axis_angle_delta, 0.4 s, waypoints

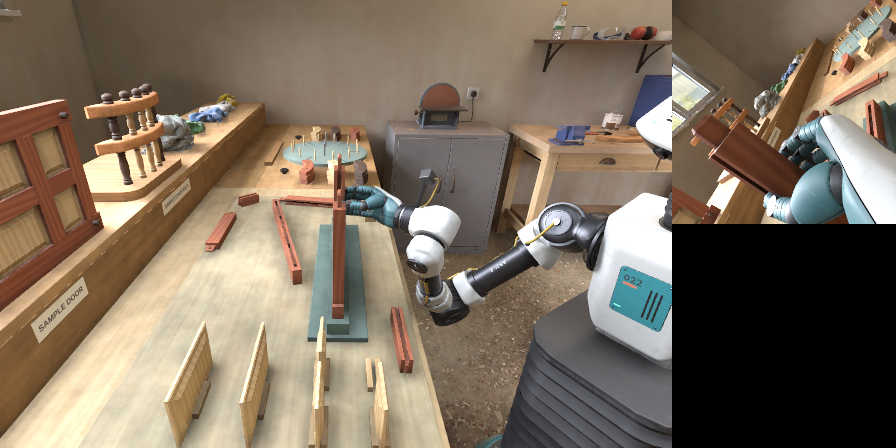R 454 -485 269, 84 -55 -2, -55 -84 2, 32, tips 15 25 124, 21 71 125, 4 71 125, -13 72 122, -28 69 109. Base. Camera 886 177 598, -48 -76 -44, -85 53 1

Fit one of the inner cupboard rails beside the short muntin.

position: 0.4 0.7 -0.5; gripper: 1.7; thumb: 0.1 2.3 -0.7; index: 0.0 -1.2 -0.3; middle: 0.0 -0.6 -0.2; ring: 0.0 -0.5 -0.1; little: 0.0 0.0 0.0
base: 0.0 0.0 0.0
